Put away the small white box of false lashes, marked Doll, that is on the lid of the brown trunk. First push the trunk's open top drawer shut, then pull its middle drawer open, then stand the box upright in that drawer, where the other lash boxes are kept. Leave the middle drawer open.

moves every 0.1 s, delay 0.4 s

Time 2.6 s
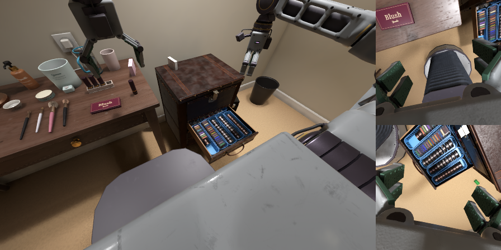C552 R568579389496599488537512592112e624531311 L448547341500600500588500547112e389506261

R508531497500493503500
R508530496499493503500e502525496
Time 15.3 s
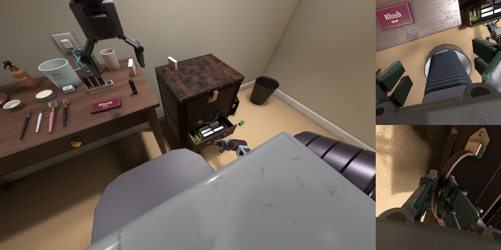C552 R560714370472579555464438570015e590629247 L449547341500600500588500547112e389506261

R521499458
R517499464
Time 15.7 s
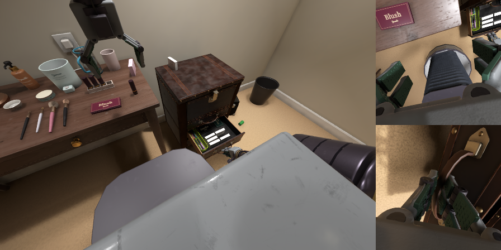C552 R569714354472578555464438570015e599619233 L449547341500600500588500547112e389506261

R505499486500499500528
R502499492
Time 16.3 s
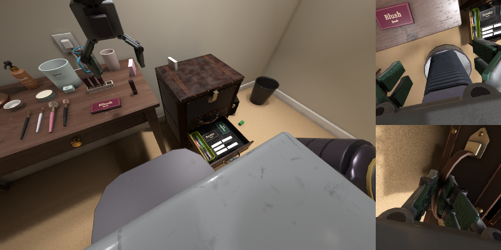C552 R579715334472579555464438570016e609606225 L449548341500600500588500547112e389506261

hold
hold
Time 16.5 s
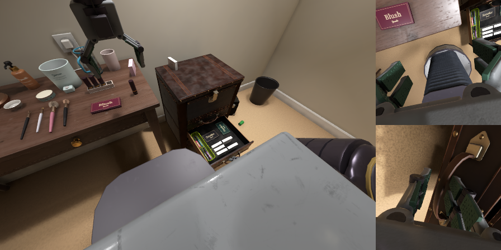C552 R580715333471579555464438570043e609605225 L449548341500600500588500547112e389506262

R501495497
R504488492
R507477487
R508465485
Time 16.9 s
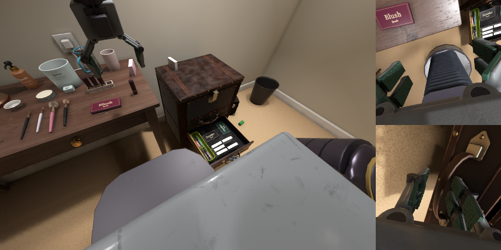C552 R580715333471579555463438570043e609605225 L449548341500600500588500547112e389506262

R506456488
R501450498500501500500
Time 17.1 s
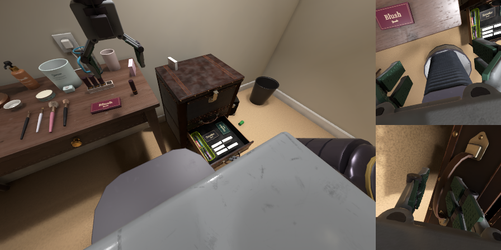C552 R580714332471579555463438570043e610605225 L449548341500600500588500547112e389506261

R494448508498502500500
R490448517495505501500
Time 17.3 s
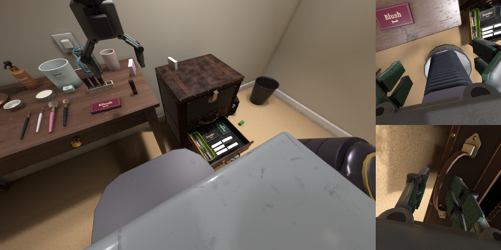C552 R582708329471579554463438570043e611601222 L449548341500600500588500547112e389506261

R489450524493507502540
R492452530492508502540
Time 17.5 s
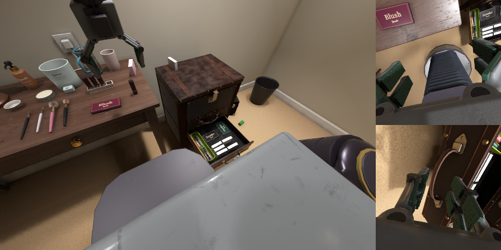C552 R583698327472579554463439570043e613594217 L449547341500600500588500547112e389506262

R497455533491509501540
R503457536491510501540
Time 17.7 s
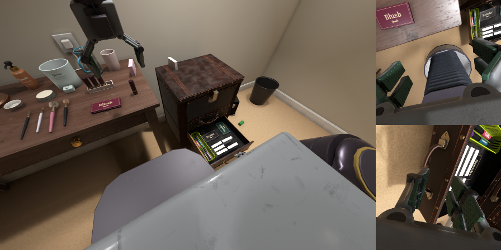C552 R581687329473580553465440572043e612591213 L449548341500600500588500547112e389506262

R506460536491510501534
R508465532491510502500
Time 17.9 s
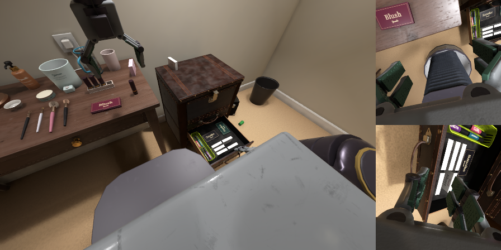C552 R579677335474583550470444577051e611593213 L449548341500600500588500547112e389506262

R507471526493508501500
R505479519495505501500
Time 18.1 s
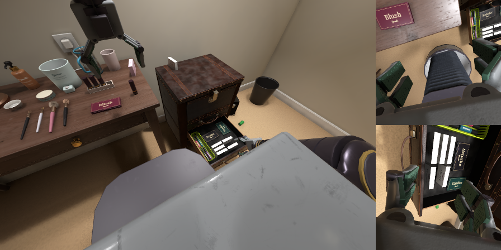C552 R579668342477586546476450583088e612596218 L449548341500600500588500547112e389506262

R502487511497503500500
R501493504
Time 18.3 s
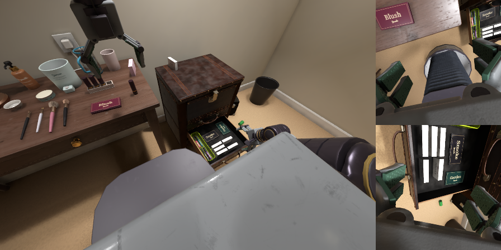C552 R581660350479589541483455588112e616599226 L449548341500600500588500547112e389506261

R500497500500500500500
hold
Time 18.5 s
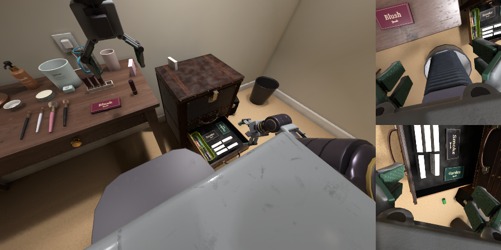C552 R583655355481591538488460591112e618601234 L449548341500600500588500547112e389506261

hold
R495491502500502501500
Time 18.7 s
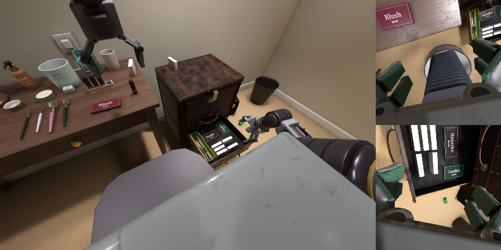C552 R583653357481591536490462592112e620601238 L449548341500600500588500547112e389506261

R488482504499505503500
R481472507498508505500
R476466509498510506500
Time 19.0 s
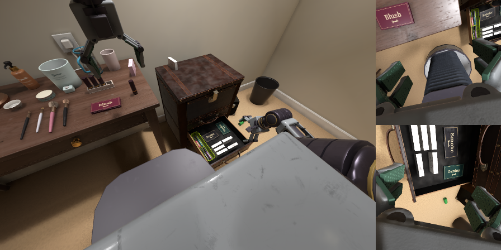C552 R583653357481591536490462592112e620601239 L449547341500600500588500547112e389506261

R473460511498512507500
R470457512497512507500
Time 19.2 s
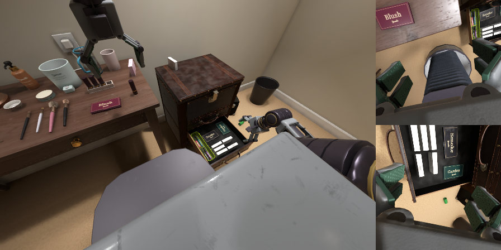C552 R582652357481591536492462592112e620602239 L449547341500600500588500547112e389506261

R470456512497512507500
R470457512497512508500
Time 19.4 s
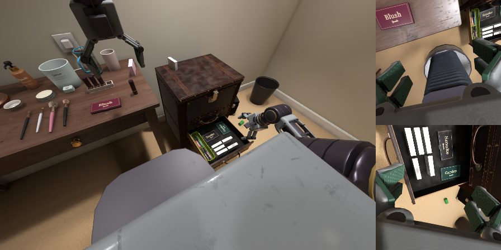C552 R578646359479591536498463593112e620603242 L449547341500600500588500547112e389506261

R470457512497513508500
R470456512497513508500
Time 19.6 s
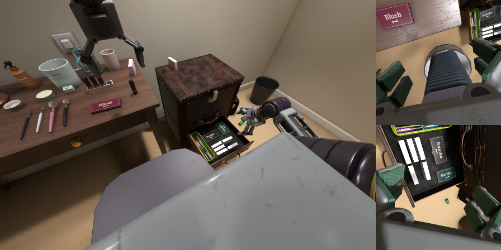C552 R573638361478590536509465593112e620605248 L449548341500600500588500547112e389506261

R470455512498512507500
R469457512498512507500
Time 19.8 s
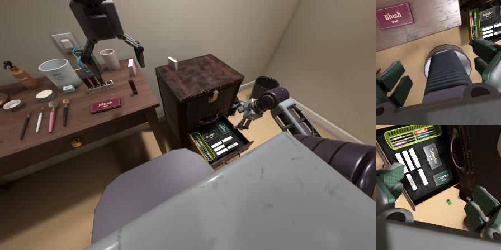C552 R566629364477590536519468593112e620607256 L449548341500600500588500547112e389506261

R469457513497512508500
R469459515497512508500
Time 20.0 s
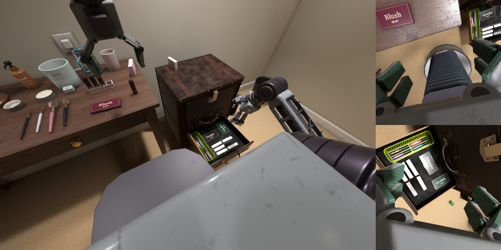C552 R560620367475590536530471591112e620607265 L449548341500600500588500547112e389506261

R471465518498511507500
R472471520499509506500
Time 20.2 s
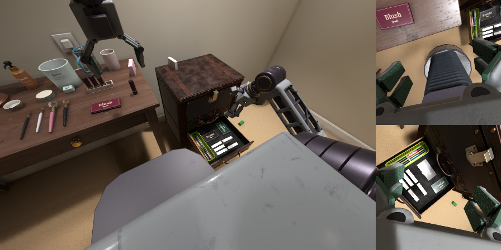C552 R554611369474589537540475588112e620606276 L449548341500600500588500547112e389506261

R475477520499507506500
R479482520499505505500
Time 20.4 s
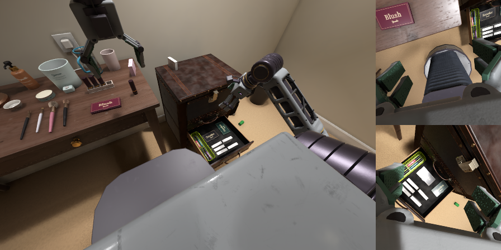C552 R547602373472588538549479585112e620603287 L449547341500600500588500547112e389506261

R481487520500504504500
R481489519500504503500e499472522
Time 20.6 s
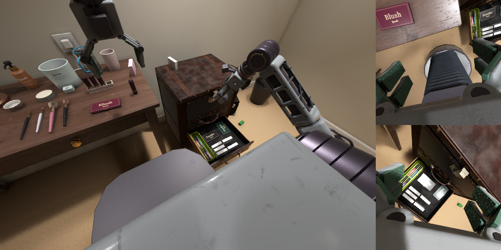C552 R541595376472588538557484580112e619598297 L449548341500600500588500547112e389506261

R483491519500503503500
R485493519500502502500
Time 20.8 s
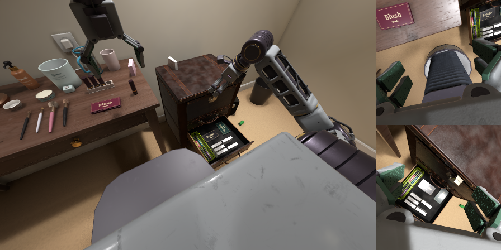C552 R535590381471587539562487577112e619591305 L449548341500600500588500547112e389506261

R485496519500502502500
R485497520501502502500e479509518
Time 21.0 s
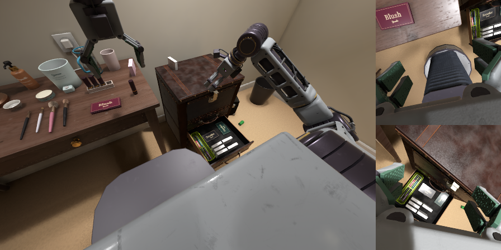C552 R531587385470587539565489575112e619586311 L449547341500600500588500547112e389506261

R483498523500502503500e472517520
R480498528500502503500
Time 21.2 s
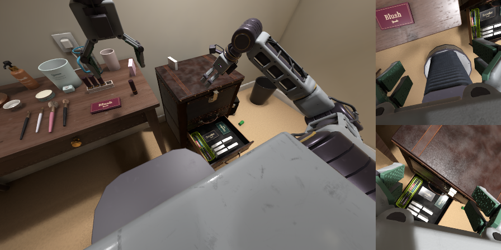C552 R528585390470587539568490573112e618580315 L449547341500600500588500547112e389506261

R478499531500502502500
R474499536501502502500
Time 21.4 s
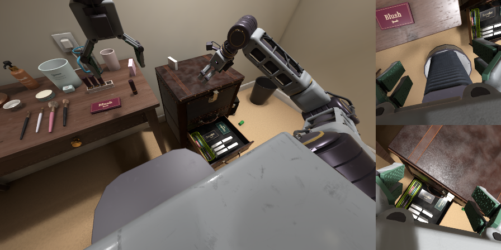C552 R525585394470587539569491572112e616578319 L449547341500600500588500547112e389506261

R472499540501503502500
R470499543500503502500
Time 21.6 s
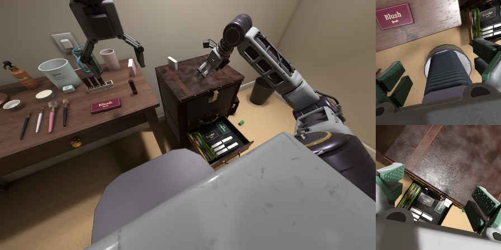C552 R521584399469586540571493571112e610581323 L449547341500600500588500547112e389506261

R470499543500503502500
R470499543501503502500
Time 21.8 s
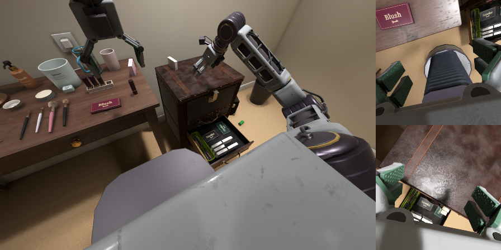C553 R517584406469586540572494569112e603583328 L449547341500600500588500547112e389506261

R471499543501503502500
R474499539501503502500
